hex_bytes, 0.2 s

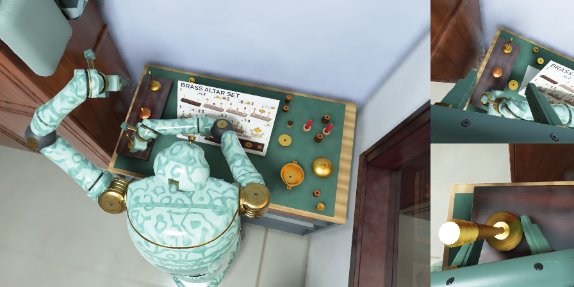R -399 1378 513, -53 85 0, 0 0 100, 57. L -371 965 582, 2 85 53, 100 0 -4, 75. Base. Camera 1444, -2 94 35, 100 2 0

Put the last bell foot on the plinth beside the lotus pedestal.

7F87F78028008008004FE800800800800800800526800800800
